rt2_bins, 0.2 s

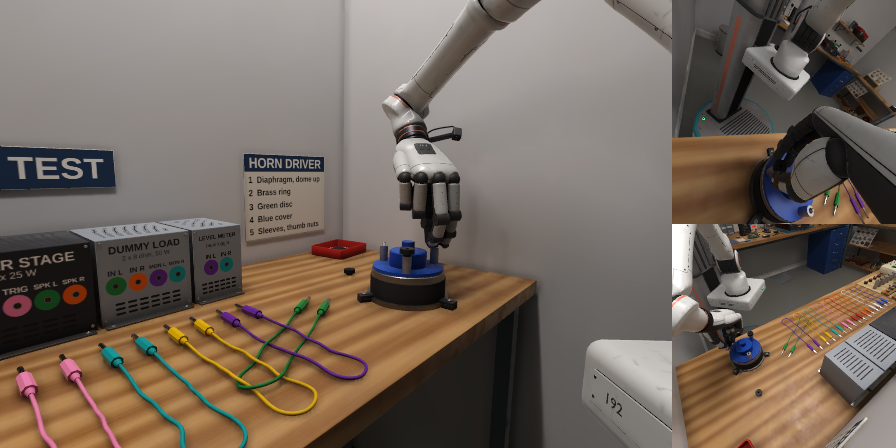R 261 -451 915, -2 0 -100, -15 99 0, 16, tips 20 47 176, 34 84 178, 9 84 177, -14 60 79, -31 59 72. Base. Camera 422 260 1038, 4 -99 -14, -100 -4 0

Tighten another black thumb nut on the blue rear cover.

0 128 128 128 128 129 72 252 128 128 128 128 128 128 128 128 128 128 128 128 128 128 128 128 128 128
